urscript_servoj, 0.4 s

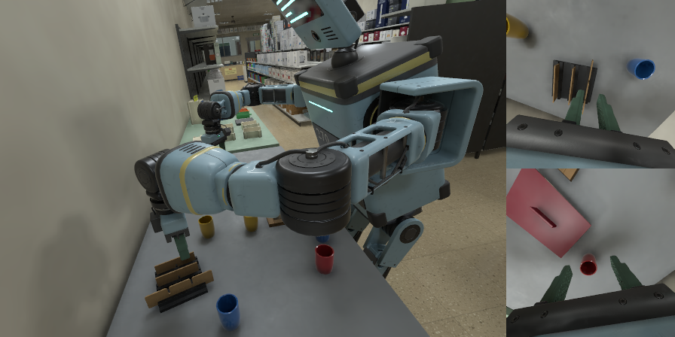R joints 105 53 -89 106 -91 89 -91, 471 -276 154, 0 1 -100, 60 80 0, 68. L joints 107 36 -93 79 -90 87 -123, 569 233 148, 0 0 -100, -23 97 0, 24. Torso joints 473. Base. Camera 434 695 546, -10 -90 -43, -98 16 -10
servoj([1.8399, 0.9334, -1.5556, 1.8471, -1.5906, 1.5602, -1.5850]) # right
rq_move(98) # right
servoj([1.8760, 0.6224, -1.6213, 1.3823, -1.5635, 1.5226, -2.1543]) # left
rq_move(200) # left
set_torso([0.473])
set_base([0.000, 0.000, 0.0000])

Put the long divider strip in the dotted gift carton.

servoj([1.7537, 0.9432, -1.5780, 1.6981, -1.6532, 1.4693, -1.5939]) # right
servoj([1.7776, 0.5410, -1.6366, 1.1752, -1.6067, 1.4231, -2.2384]) # left
